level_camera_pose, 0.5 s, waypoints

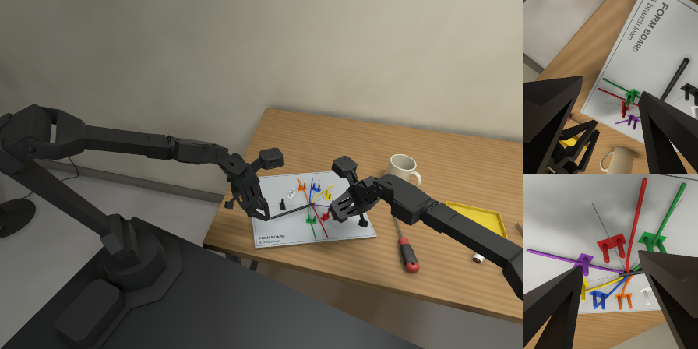R 215 624 500, -23 90 38, -86 -1 -50, 40. L 8 562 452, 50 86 -6, -24 20 95, 40. Camera 1511, 0 69 72, 100 0 0
R554656375477590538414499450040 L502641363550586494476520595040

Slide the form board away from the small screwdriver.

R564641357481593530414499449040 L502640363
